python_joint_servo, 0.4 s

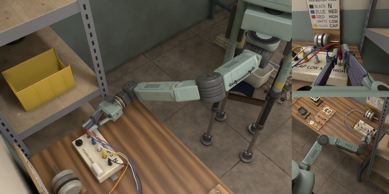R joints 11 103 118 86 -14 -74 64, 844 -483 89, 96 -25 -9, -25 -97 0, 11. Torso joints 599. Camera 1270 64 1042, -54 -34 -77, -49 87 -4
arm.servo_j([0.183, 1.800, 2.068, 1.502, -0.251, -1.292, 1.114])
arm.gripper.move(0.011)
torso.move(0.599)

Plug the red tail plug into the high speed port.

arm.servo_j([0.187, 1.777, 2.078, 1.494, -0.230, -1.296, 1.101])
arm.gripper.move(0.000)
